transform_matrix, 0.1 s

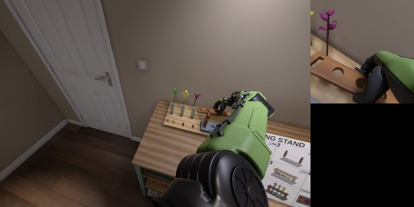R 161 -814 99, 12 18 -98, 52 -85 -9, 48, tips 15 16 124, 25 79 125, 7 80 125, -10 42 56. Base. Head -49 40. Camera 106 -65 680, 51 -57 -65, -75 -66 0
matrix: 0.845 0.521 0.119 0.161 0.498 -0.849 0.175 -0.814 0.192 -0.089 -0.977 0.099; gripper: 0.048; thumb: 0.015 0.016 0.124; index: 0.025 0.079 0.125; middle: 0.007 0.080 0.125; ring: -0.010 0.042 0.056
base: 0.000 0.000 0.000
head: -0.849 0.701

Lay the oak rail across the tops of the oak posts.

matrix: 0.846 0.520 0.119 0.160 0.498 -0.850 0.173 -0.813 0.191 -0.087 -0.978 0.117; gripper: 0.034; thumb: 0.019 0.047 0.116; index: 0.022 0.055 0.121; middle: 0.006 0.070 0.123
